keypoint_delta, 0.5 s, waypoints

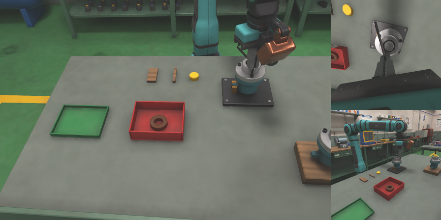R 204 517 646, 0 100 -1, 95 0 32, 4. Camera 662, -5 73 68, 100 7 0

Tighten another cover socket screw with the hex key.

R496501496524500489480500513
